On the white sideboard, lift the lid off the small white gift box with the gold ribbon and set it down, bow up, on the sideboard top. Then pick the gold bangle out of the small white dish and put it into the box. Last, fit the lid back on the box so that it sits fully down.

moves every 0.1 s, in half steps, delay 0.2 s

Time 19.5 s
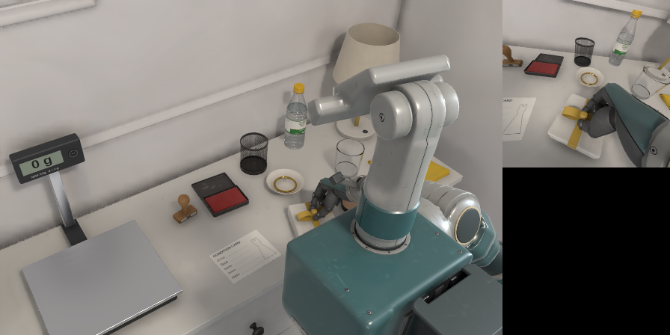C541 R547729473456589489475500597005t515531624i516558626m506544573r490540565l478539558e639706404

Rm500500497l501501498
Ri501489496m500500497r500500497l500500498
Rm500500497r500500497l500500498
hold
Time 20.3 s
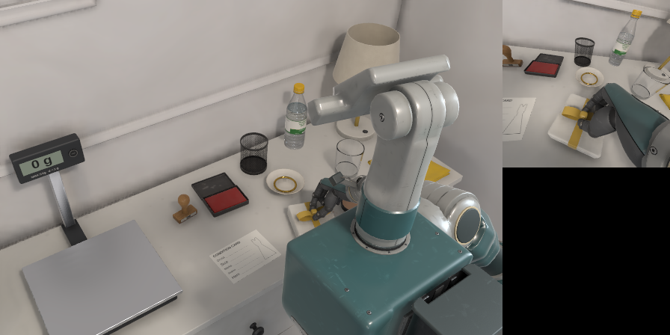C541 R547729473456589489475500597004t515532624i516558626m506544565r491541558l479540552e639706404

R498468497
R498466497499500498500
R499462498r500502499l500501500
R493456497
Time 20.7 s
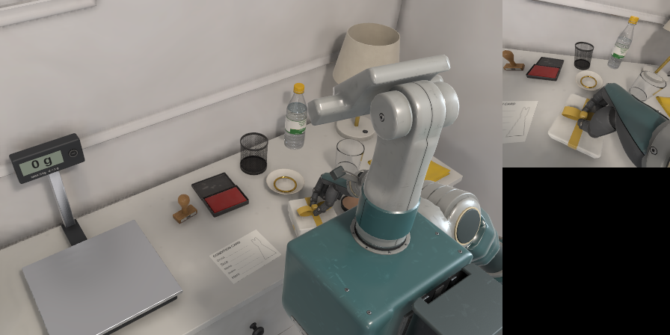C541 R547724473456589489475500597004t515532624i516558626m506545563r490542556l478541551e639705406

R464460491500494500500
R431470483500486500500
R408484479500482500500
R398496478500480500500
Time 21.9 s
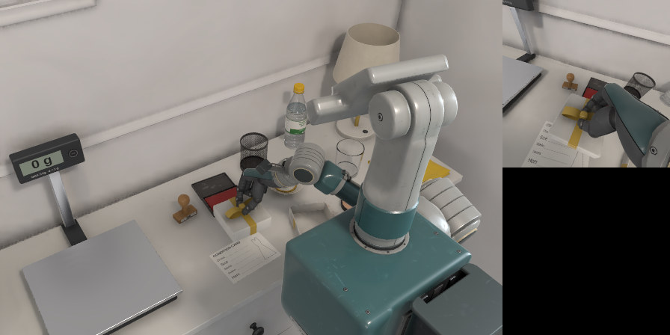C541 R498716462463589475445500583004t515532624i516558626m506545563r490543556l478542551e603713435

R407504477501482502500
R420508481501484502500
R441518484500488500500
R458528488
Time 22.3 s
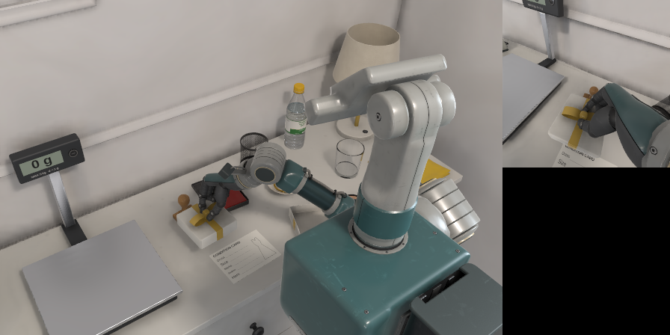C541 R477717458467589470433501575004t515532624i516558626m506545563r490543556l478542551e583713439

R473536491
R483542492499500503500
R488540496
R491534496
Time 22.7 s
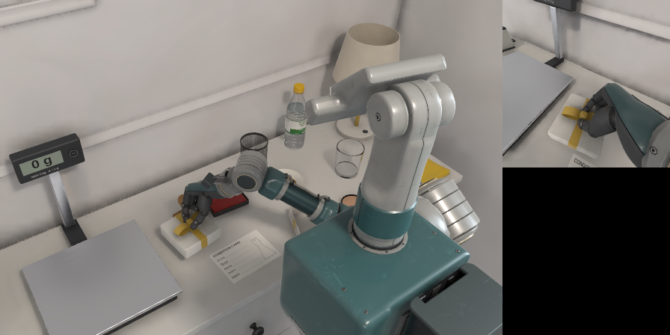C541 R468724456468589468431501572004t515532624i516558626m506545563r490543556l478542551e576714438

R495520496
hold
hold
hold
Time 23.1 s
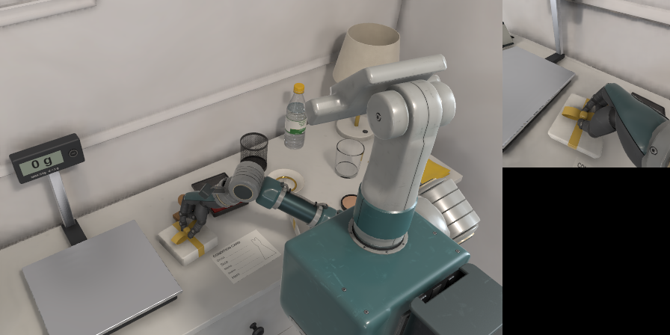C541 R467730455467589468430501572004t515532624i516558626m506545563r490543556l478542551e576716435

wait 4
R501502497
R501506497
R501510497
R501512497
R501512497
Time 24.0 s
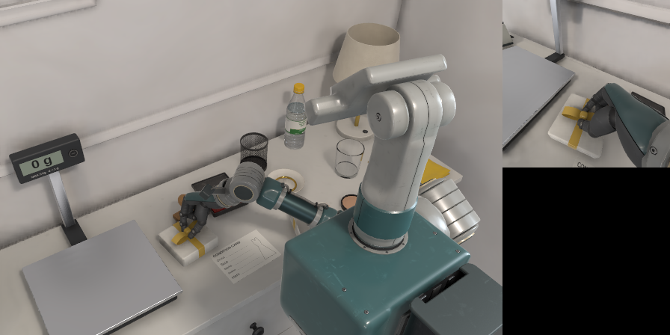C541 R467730455467589468431501572004t515532624i516558626m506545563r490543556l478542551e576716435

R501498497
hold
hold
hold
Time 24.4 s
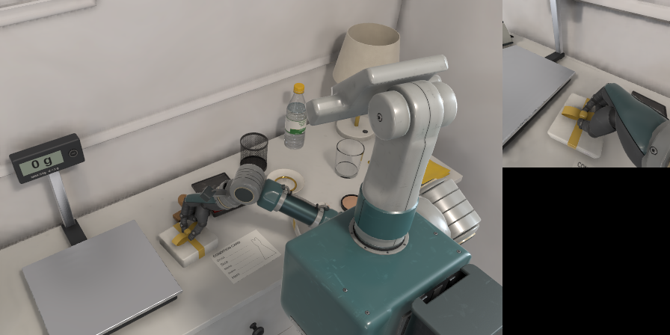C541 R467731455467589468431500572004t516532624i516558625m506545563r490543556l478542551e577716435

hold
hold
R498500497502500499500t501506498i501494498
Rt500501500i500499500
Rt500499500i500501500
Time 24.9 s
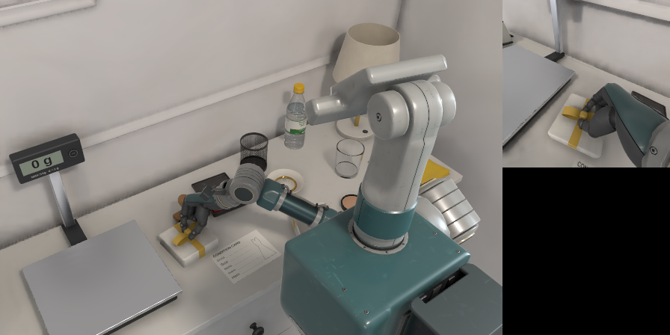C541 R467731455467589468431500572004t515532624i516558625m506545563r490543556l478542551e577716435

R501496497t500499500i500502500
R501478497t500498500i500502500
R502456499t500498500i499502500
R508444505t500493500i499508500m500499503r500498502l500499502
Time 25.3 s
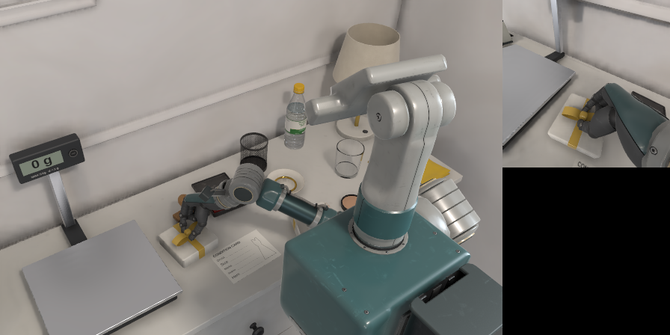C541 R467730455468589468431501572007t515530625i516560626m506545563r490543556l478542551e576716435

R513440511t500491500i499511500r500499504
R521440515t500494500m500499507r500498507l501498505
R523442519m500500505l500499503
R522456517m500500503r500500504l501498504
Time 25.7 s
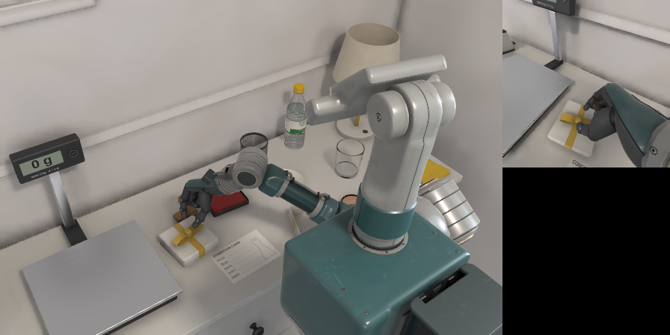C541 R469718457468589469431500572019t515523625i515569626m506544566r490542559l478541553e575713439

R516468511m500500502r500500502l501498503
R507484503m500500502r500500502l501499503
R502494499m500500502
Rm500500502r500500502
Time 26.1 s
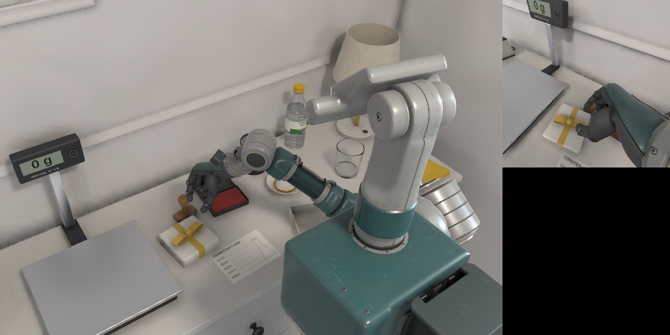C541 R474710461468589469431500572021t515522625i515572626m506544571r490541564l479538558e576710443

Rm500500502r500499501
Rm500500502l500500501
Rt500496501i501505501m500500506
Rt500486501i500516501m499505522
Rt500475500i503524500m498526543
Rt500473498i507526498m498548543
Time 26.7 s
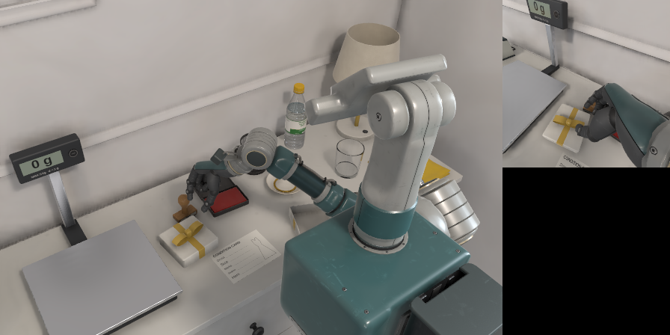C541 R474710461468589468431500572025t515519625i515576626m507543577r490540566l479539560e576710443

R499498498t500480497i506517497m500556527
Ri506509498m502533508
Rm502519500
Ri502503499
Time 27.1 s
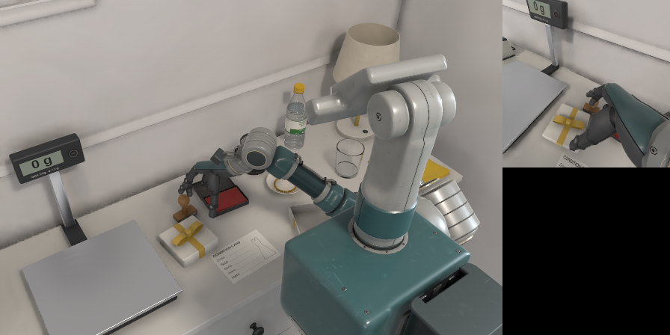C541 R474710461468589469431500572094t515491624i521603625m505596626r490540566l479539560e576710443

Rt500501501i500499500m501500500
R509498504503498501500t500511501i500493501m500490500
R524498513507496500500t500517501i500488501m500487500
R545498524511496498500t500512501i500487500m500488500
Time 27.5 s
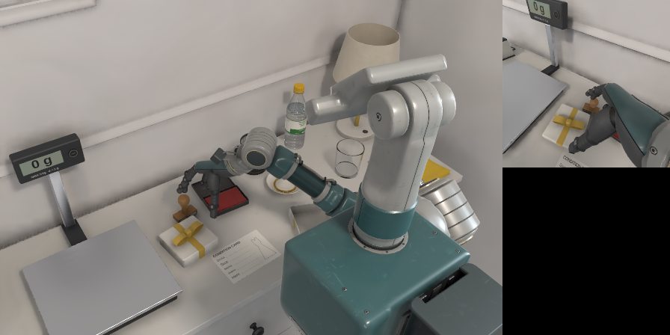C541 R474710461468589469430500572096t515489623i524604625m506604625r490540566l479539560e576710443

R558498533513494499500t501507500i500488500m500488500
R566498539515492498500i500488500m500488500
R571498543517492497500t500501498i500488500m500488500
R572496545517492497500t500507500i500488500m500488500
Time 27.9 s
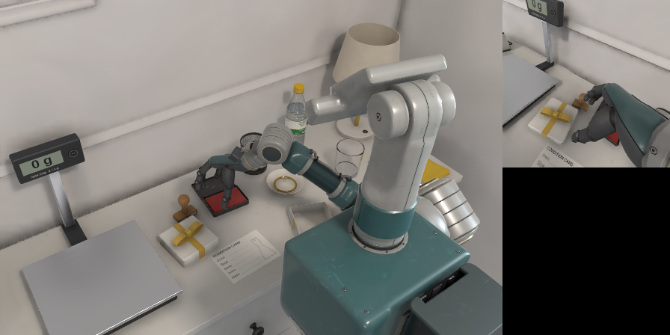C541 R484709468469592475428495569068t515504626i524588625m506587625r490540566l479539560e585708445

R574498544517492497500t500512500i500488500m500488500
R574500544520490497500t500511500i500488500m500488500
R574502544520490497500t500510500i500493500m500495500
R574506544518492498500t500511500i500495500m500495500
